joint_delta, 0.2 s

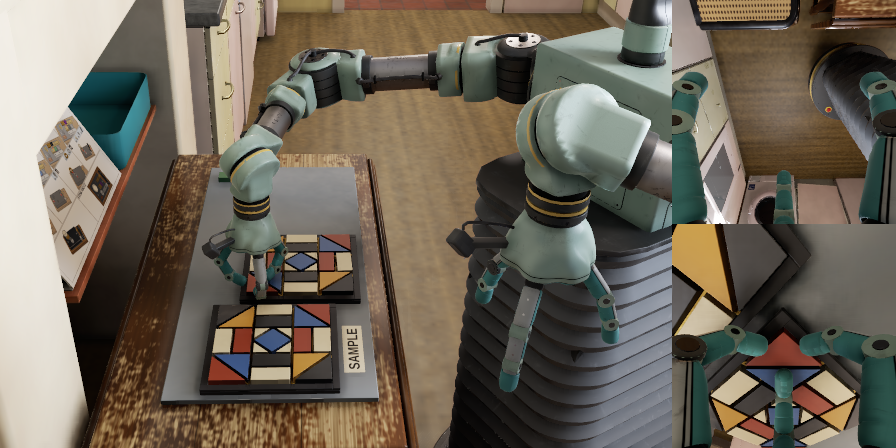R joints 79 47 -91 90 -127 97 -61, 529 -298 779, 0 0 -100, -25 -97 0, 35, tips 0 -26 132, 22 13 133, -22 13 133. L joints 113 49 -90 101 -119 131 -84, 466 275 1052, 0 0 -100, 0 -100 0, 142, tips 0 82 147, 71 -41 147, -71 -41 147. Torso joints 288. Base. Camera 1002 745 1600, -44 -73 -52, -86 51 1

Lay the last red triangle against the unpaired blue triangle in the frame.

R512502500506503512498516t500492504i510506507m490506507 B500500500
